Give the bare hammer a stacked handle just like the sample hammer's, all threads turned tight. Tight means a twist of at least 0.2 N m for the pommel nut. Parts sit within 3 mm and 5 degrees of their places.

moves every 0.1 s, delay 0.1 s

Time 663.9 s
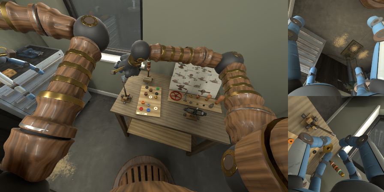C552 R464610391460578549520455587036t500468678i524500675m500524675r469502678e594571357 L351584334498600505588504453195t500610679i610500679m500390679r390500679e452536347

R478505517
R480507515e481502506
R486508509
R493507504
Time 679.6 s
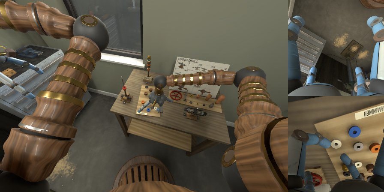C552 R520679368500600500464500593042t500469663i646500657m500531663r360500663e618581344 L351583334498600505588504453195t500610679i610500679m500390679r390500679e452536347

R500507499t500505500m500494500
R500513499t500505500
R500514499t500505500m500494499e497506501
R499511499t500505500m500494499
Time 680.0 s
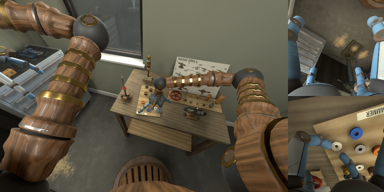C552 R521683368500600500465500593032t500474663i646500657m500526663r360500663e617584344 L351583334498600505588504453195t500610679i610500679m500390679r390500679e452536347

R499506499t500505500m500495500
R500504499t500505500m500495500
Rt500500499m500499500
R500502499t500502498i497500502m500496497r495500496
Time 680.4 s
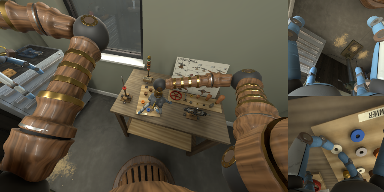C552 R520686368500600500464500593024t500478663i646500657m500522663r360500663e617585344 L351583334498600505588504453195t500610679i610500679m500390679r390500679e452536347

Rt500503497i493500506m500494496r498500498
R500500499t500503498i492500506m500495497r501500500
R499494500i493500506r503500502
R496486501i493500505
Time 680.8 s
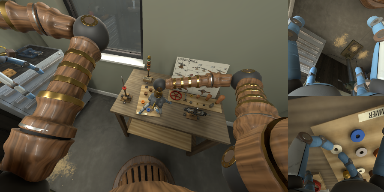C552 R520686368500600500464500593024t500478662i639500663m500522662r363500665e617585344 L351583334498600505588504453195t500610679i610500679m500390679r390500679e452536347

R488474504t500504498i493500505m500494497r498500499
R479465508i492500505m500494496r498500499e485484513
R471463512t500505497i492500505m500493495r500500499e476482518
R466464515i492500505m500492495r503500502e472484519
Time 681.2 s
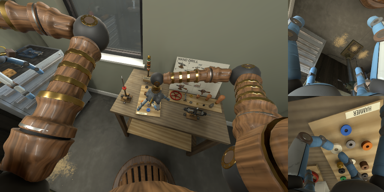C552 R514674371500600500465500593024t500478663i630500669m500522663r365500667e613580347 L351583334498600505588504453195t500610679i610500679m500390679r390500679e452536347

R464465515t500506496i492500505m500491494r503500502e468485519
R464465516i492500504e466484518
R465465515i494500503r499500499e467484516
R465464514500499501500i495500502r499500499e468484514
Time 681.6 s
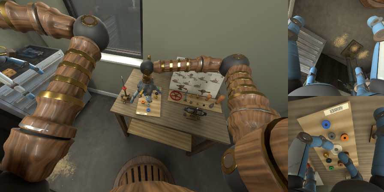C552 R498659378501600500465500594024t500478663i620500675m500522662r372500672e600573355 L351584334498600505588504453195t500610679i610500679m500390679r390500679e452536347

R466463514e469485512
R467462514e468484512
R468462513e467482510 Le500502501
R468462513i498500501m500491495e467481508
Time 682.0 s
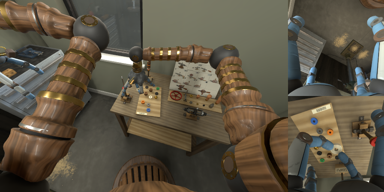C552 R484643384500600500464500593024t500478663i617500676m500522662r376500674e587565360 L351584334498600505588504453195t500610679i610500679m500390679r390500679e452536347

R469461513
R468461513
R467463513
R467466514e461483503
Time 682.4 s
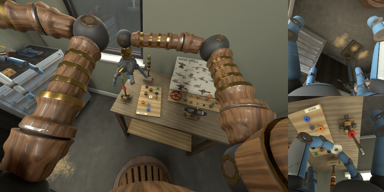C552 R469625391500600499464500593024t500478663i616500677m500522663r376500674e572556363 L351583334498600505588504453195t500610679i610500679m500390679r390500679e452536347

R468476513
R473486511
R485495506
R496498501
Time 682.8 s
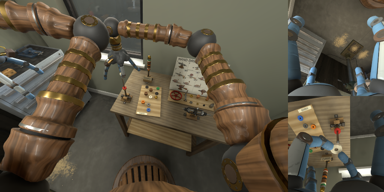C552 R456617396500600499464501593024t500478663i615500677m500522663r376500674e557551364 L351584334498600505588504453195t500610679i610500679m500390679r390500679e453536347

hold
hold
hold
hold
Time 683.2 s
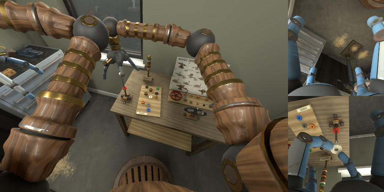C552 R456617396500600500464500593024t500478663i615500677m500522663r376500674e555551364 L351583334498600505588504453195t500610679i610500679m500390679r390500679e452536347

R501503500
R502507500
R502507499
R501506499501500499500
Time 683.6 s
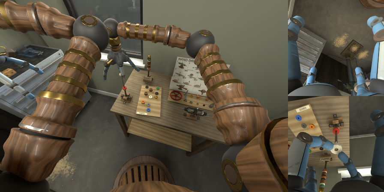C552 R456619397500600500464500593024t500478663i615500677m500522663r376500674e556552364 L351583334498600505588504453195t500610679i610500679m500390679r390500679e452536347

R501506499
R501506499500500500500
R501506499
R501507499
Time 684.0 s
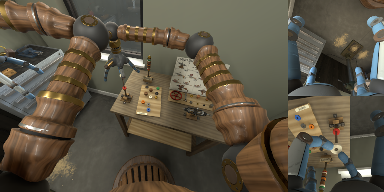C552 R456622397501600500464500593024t500478663i615500677m500522663r376500674e555554364 L351583334498600505588504453195t500610679i610500679m500390679r390500679e452536347

R501509499
R501512499e500506500
R501520499e498510501
R501527499e498514501
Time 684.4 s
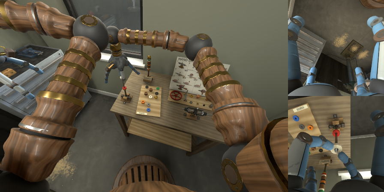C552 R456627397501600500464500593024t500478663i615500677m500522663r376500674e555556364 L351583334498600505588504453195t500610679i610500679m500390679r390500679e452536347

R501533498
R501535499
R501532499
R501528499
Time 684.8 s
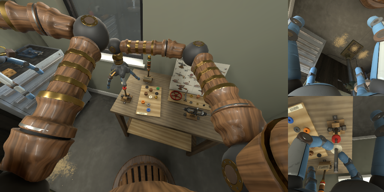C552 R456642397501600500464500593024t500478663i615500677m500522663r376500674e555563365 L351584334498600505588504453195t500610679i610500679m500390679r390500679e452536347

R501520499e497510500
R502512499
R501503499
hold
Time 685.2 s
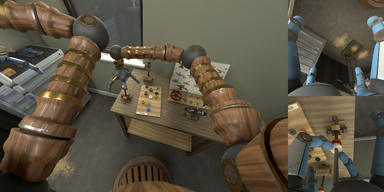C552 R456650397501600500464500593024t500478663i615500677m500522663r376500674e555567365 L351583334498600505588504453195t500610679i610500679m500390679r390500679e452536347

R501499499
hold
Rt500505497m500491494r495500497
Rt500495505i499500500m500502503r498500498
Rt500468518i497500501m500530518r500500499
Rt500434520i496500501m500562521r513500505
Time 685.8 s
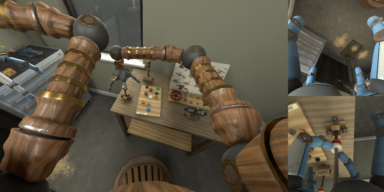C552 R456650397501600500464500593028t500475666i614500677m500523665r375500673e555568365 L351583334498600505588504453195t500610679i610500679m500390679r390500679e452536347

Rt500429510i496500502m500568513r515500506
Rt500457500i497500501m500556499
Rt500475495m500534494
Rt500488496
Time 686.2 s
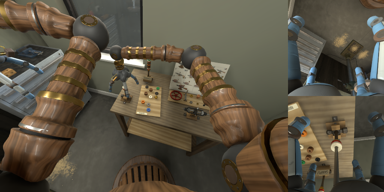C552 R456650397501600500464500593179t500400682i610500679m500599682r389500679e555568365 L351583334498600505588504453195t500610679i610500679m500390679r390500679e452536347

hold
R503499498501501501500t500505499i497500500m500499499r503500500
R514498494503503503500t500512500i492500500m500492500r509500500
R527496490505505506500t500512500i488500500m500489500r511500500
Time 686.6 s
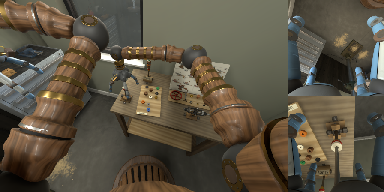C552 R457650396500600502465498594192t500395679i607500679m500607679r392500679e556568365 L351583334498600505588504453195t500610679i610500679m500390679r390500679e453536347

R537497489507507510500t500508500i489500500m500489500r511500500
R541500489508509512500t500505500i489500500m500490500r511500500e568508488
R541505491508509512500t500503500i489500500m500490500r510500500e565510484
R538510494508509512500t500504500i489500500m500489500r510500500e561517480
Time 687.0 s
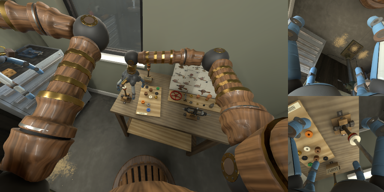C552 R472650393486598514477483596166t500407679i592500679m500593679r407500679e580570362 L351583334498600505588504453195t500610679i610500679m500390679r390500679e452536347

R534516498508509512500t500506500i489500500m500489500r511500500e556525477
R531519503508509512500t500508500i489500500m500489500r511500500e549529475
R530522506509509512500t500508500i489500500m500489500r511500500e545532472
R530522509509509512500t500508500i489500500m500489500r511500500
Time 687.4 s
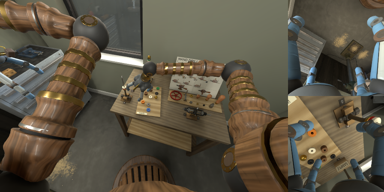C552 R486657394471591529495468595145t500415679i578500679m500579679r420500679e605578352 L351583334498600505588504453195t500610679i610500679m500390679r390500679e452536347

R530522512509509512500t500508500i488500500m500489500r511500500
R530522514509509512500t500508500i488500500m500488500r511500500
R527519514508508510500t500509500i495500500m500495500r505500500e528537464
R523516513506507508500t500509500i496500500m500495500r505500500e519529471
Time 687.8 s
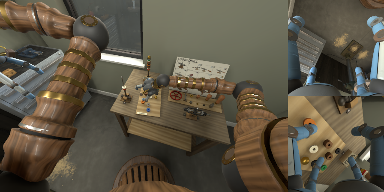C552 R499666400461580545515457589120t500425679i564500679m500565679r434500679e622596336 L351583334498600505588504453195t500610679i610500679m500390679r390500679e452536347

R513510507504504504500t500511500r504500500
R504503502t500501499i494500499m500494499r506500499
Rt500504499i490500498m500490498r511500498
Rt500501500i499500500m500499500r501500500
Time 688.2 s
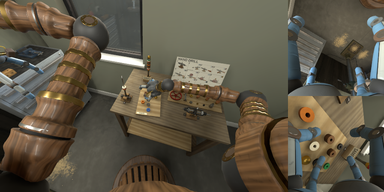C552 R503669403459576551521454586107t500434679i560500679m500560679r439500679e628604328 L351583334498600505588504453195t500610679i610500679m500390679r390500679e452536347

Rt500506500i498500500m500497500r503500500
Rt500503501i505500501m500505501r495500501
R499499499t500501500
R498500499
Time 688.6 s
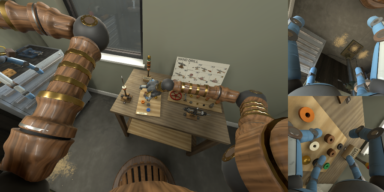C552 R503669403459576551521454586101t500439679i559500679m500559679r441500679e628604328 L351583334498600505588504453195t500610679i610500679m500390679r390500679e452536347

hold
hold
hold
R494505505t500506500i494500500m500494500r506500500
R489511512t500511500i489500500m500488500r512500500
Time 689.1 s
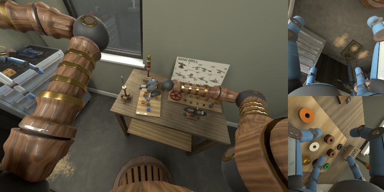C552 R503670403459576551521454586104t500438679i561500679m500562679r438500679e628604328 L351583334498600505588504453195t500610679i610500679m500390679r390500679e452536347

R488513513t500512500i488500500m500488500r512500500
R490512511t500512500i488500500m500487500r513500500
R493509507t500512500i488500500m500487500r513500500e490503507
R496507504t500512500i488500500m500487500r513500500
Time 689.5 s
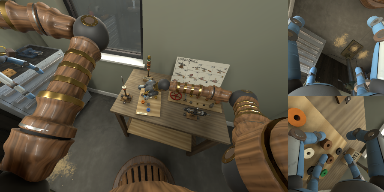C552 R499675409459576550521454586077t500452679i549500679m500549679r451500679e622607331 L351583334498600505588504453195t500610679i610500679m500390679r390500679e452536347

R498505501t500512500i488500500m500487500r513500500
R500504500t500502500i497500499m500496499r504500499
R500502499t500505498i492500497m500492497r508500497
Rt500501500i495500500m500496500r501500500
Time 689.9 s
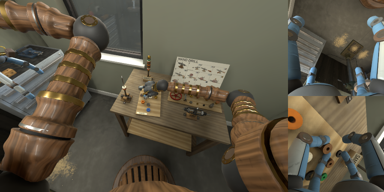C552 R497678410459576551521454586050t500465679i536500679m500535679r465500679e620608332 L351583334498600505588504453195t500610679i610500679m500390679r390500679e452536347

Rt500499501i497500501r499500501
Rt500499500i501500501m500502501r499499500
Rt500503498i498500498m500498498r505500498
R500498499t500508497i492500496m500491496r511500496
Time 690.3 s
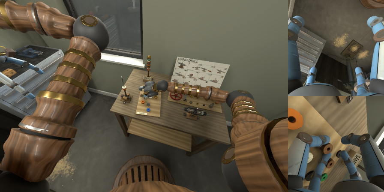C552 R497678410459576551521454586047t500464679i532500679m500531679r466500679e620609332 L351583334498600505588504453195t500610679i610500679m500390679r390500679e452536347

R500492499
R499483499m500494498r508498497
R497470498r506495498e501482508
R493460496r505494498e500475512
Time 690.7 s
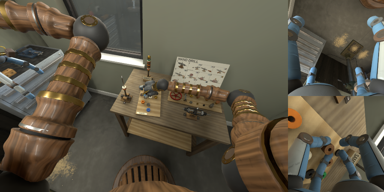C552 R497675410459576551521454586036t500468678i525500675m500523675r471504677e621607332 L351583334498600505588504453195t500610679i610500679m500390679r390500679e452536347

R489455494e496475514
R484453493e492477516
R479454492e488478518
R476457490e484479519
